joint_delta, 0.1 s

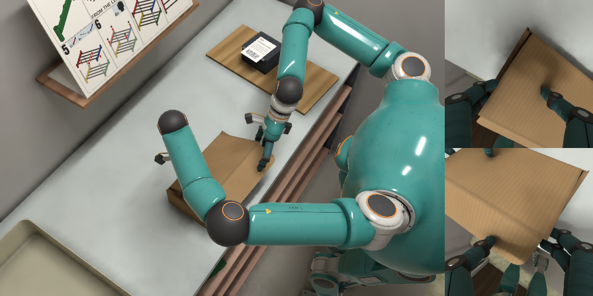R joints 120 46 -76 122 -91 71 -2, 386 52 145, 15 29 -95, 30 -93 -23, 77, tips 0 -47 145, 12 52 147, -12 43 147. L joints 117 60 -87 83 -69 97 -26, 521 202 133, -25 6 -97, 27 -95 -13, 76, tips 0 45 145, 12 -42 147, -12 -56 147. Torso joints 408. Base. Camera 229 743 1195, 21 -53 -82, -93 -37 0

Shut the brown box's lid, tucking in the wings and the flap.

R545437466463495570569493t500503500i500494500m500501500 L502493496498500507505484t500497500i500500499m500509500 B500500500
